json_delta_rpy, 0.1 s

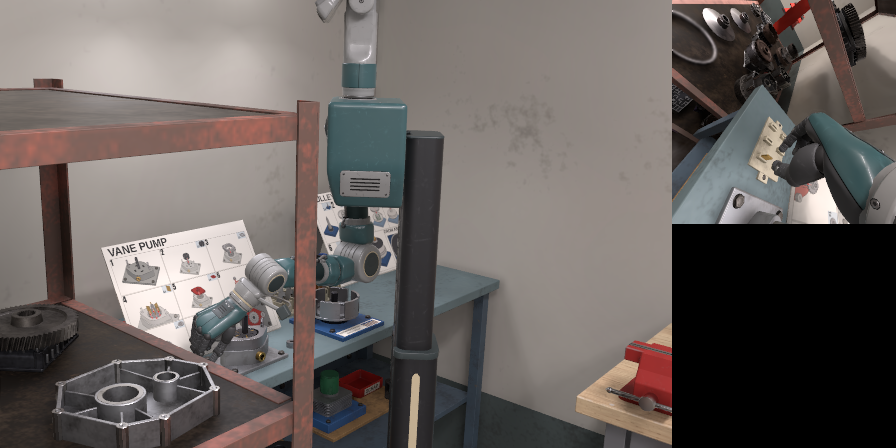R 356 142 57, 30 -18 -93, 68 73 8, 6, tips 15 32 124, 15 62 125, 7 43 74, -10 41 66, -21 39 59. Base. Camera 49 1605 706, 3 -97 -23, -100 -3 3

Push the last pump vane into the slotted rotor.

{"arm": {"position": {"x": 0.5, "y": 0.8, "z": -1.0}, "rotation": {"roll": -0.2, "pitch": -0.2, "yaw": -0.2}}}
